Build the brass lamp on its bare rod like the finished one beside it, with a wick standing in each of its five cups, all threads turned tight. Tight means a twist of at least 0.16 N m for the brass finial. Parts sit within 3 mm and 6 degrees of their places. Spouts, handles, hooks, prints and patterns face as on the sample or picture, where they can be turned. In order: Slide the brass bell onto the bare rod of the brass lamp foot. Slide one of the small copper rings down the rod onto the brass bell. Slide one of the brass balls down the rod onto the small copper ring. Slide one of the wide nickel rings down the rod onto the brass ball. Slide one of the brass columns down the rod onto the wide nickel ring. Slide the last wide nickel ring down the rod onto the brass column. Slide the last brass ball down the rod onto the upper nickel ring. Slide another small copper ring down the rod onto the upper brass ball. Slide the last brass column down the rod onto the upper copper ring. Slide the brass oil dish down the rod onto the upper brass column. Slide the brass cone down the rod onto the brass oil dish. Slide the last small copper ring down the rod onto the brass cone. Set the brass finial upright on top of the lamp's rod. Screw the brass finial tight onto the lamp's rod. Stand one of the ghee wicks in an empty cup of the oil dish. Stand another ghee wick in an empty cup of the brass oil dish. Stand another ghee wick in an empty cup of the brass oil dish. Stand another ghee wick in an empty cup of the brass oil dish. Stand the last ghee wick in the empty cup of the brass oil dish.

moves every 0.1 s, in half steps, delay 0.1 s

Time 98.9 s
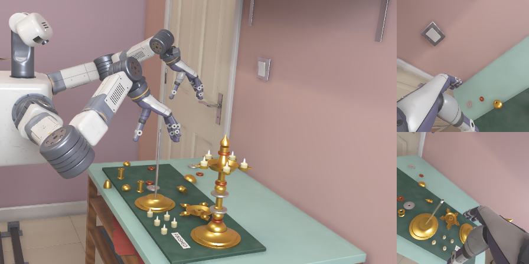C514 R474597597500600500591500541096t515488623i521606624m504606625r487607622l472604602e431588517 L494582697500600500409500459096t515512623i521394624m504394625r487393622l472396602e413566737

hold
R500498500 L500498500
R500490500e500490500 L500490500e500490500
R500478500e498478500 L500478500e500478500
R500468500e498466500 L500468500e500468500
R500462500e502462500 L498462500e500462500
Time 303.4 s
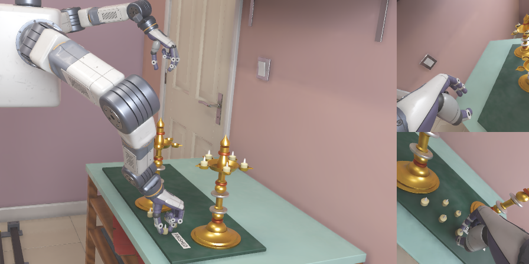C514 R488657571500600501582500557005t515533625i515562626m507543575r490540566l479539560e468553494 L471556695500600500401500510036t515479625i524428626m506427626r490460566l478461560e374522737

Rt501506498i501494498m500500497r500500497l501500497
Rt501508498i501493498
Rm500500497r500500497
Rt500508498i501493498m500500497r500500497l500500497
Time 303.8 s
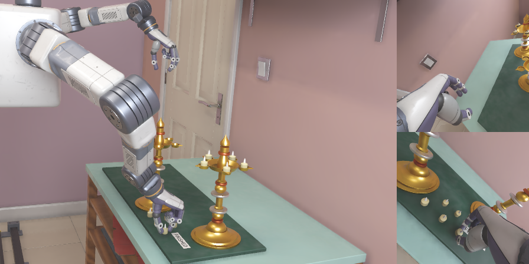C514 R488657571500600501582500557004t515534624i516561625m507544572r490540563l479539557e468553494 L471556695500600500401500510036t515479625i524428626m506427626r490460566l478461560e374523737

Rm500500497
R498498500i501492498m500500497r500500497
R498488500m500500497l500501498
R500474500t501508498m500500497r500501498
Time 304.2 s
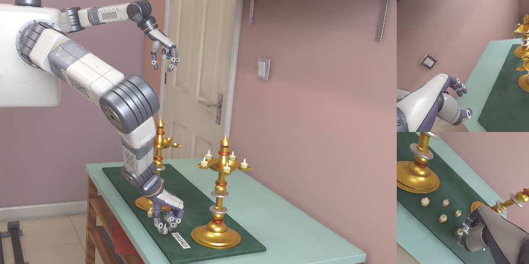C514 R487657571500600500582500557004t515534624i516561625m507544568r490540560l479539554e468553494 L471556695500600500401500510036t515479625i524428626m506427626r490460566l478461560e374523737

R499458504
R495444507m500501498l500501499
R489426514498498500500r499501499e493466484
R484412520498496500500e491460482
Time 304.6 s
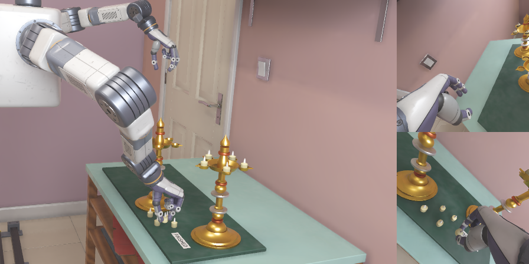C514 R486644572500600500582500557004t515534625i515561625m507545565r490541558l478541553e466547490 L471556695500600500401500510036t515479625i524428626m506427626r490460566l478461560e374523737

R481402525500494500500e489458482
R481400527500494502500e487464481
R484398534500492502500e492470488
R486404542500492500500e508474503
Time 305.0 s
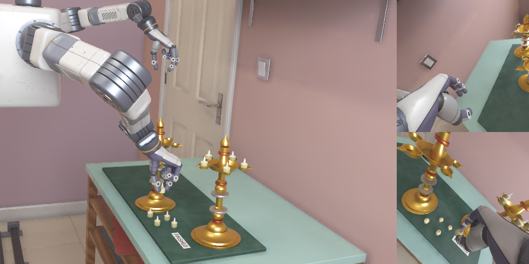C514 R483625577500600500580500560004t515534625i515561625m507545565r490541558l478541552e464541488 L471556695500600500401500510036t515479625i524428626m506427626r490460566l478461560e374523737

R494410556500492500500 Le498494500
R502418567500490500500
R512428579500490500500
R517442586500492500500
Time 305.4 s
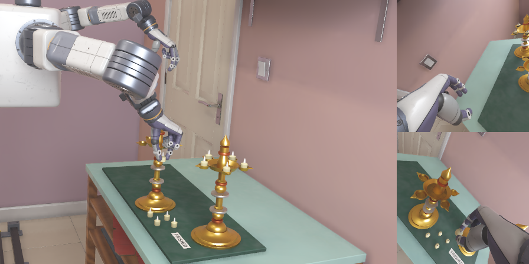C514 R482606590500600500576500565004t515534625i515561625m507545565r490541558l478541552e468535492 L471556695500600500401500510036t515479625i524428626m506427626r490460566l478461560e374522737

R524456594500492500500
R528470594500492500500
R526484584e546484581
R520496569502498500500e533490567
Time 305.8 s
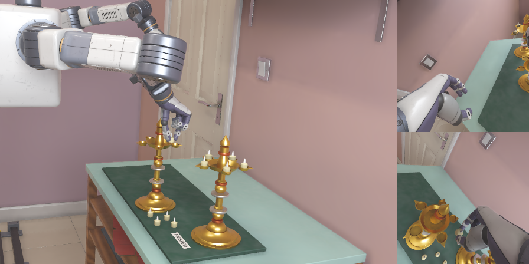C514 R487598612500600499572500570004t515534625i515561625m507545565r490541558l478541552e484529514 L471556696500600500401500510036t515479625i524428626m506427626r490460566l478461560e374522737

R514508549
R507514532
R503510517
R501506506
